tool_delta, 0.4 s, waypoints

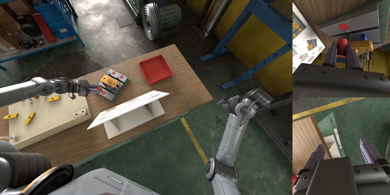R 475 650 168, 0 100 0, 36 0 -93, 94. L -324 681 324, 66 71 25, -35 0 94, 25. Base. Camera 776, 0 93 36, 100 0 0

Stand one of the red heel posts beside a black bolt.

R500500500 L501500504500499499475 B500500500
